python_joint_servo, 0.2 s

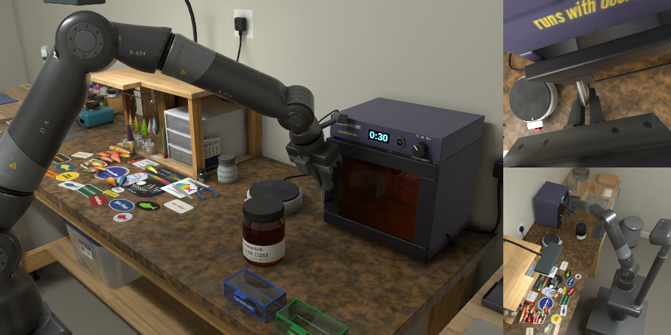R joints 13 30 -23 89 37 44 -54, 685 -300 1004, 47 0 -88, 1 -100 0, 10. Camera -133 -906 1462, 64 66 -38, 71 -70 -2
arm.servo_j([0.234, 0.527, -0.396, 1.547, 0.651, 0.770, -0.947])
arm.gripper.move(0.010)

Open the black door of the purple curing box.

arm.servo_j([0.310, 0.484, -0.350, 1.605, 0.678, 0.800, -1.098])
arm.gripper.move(0.000)
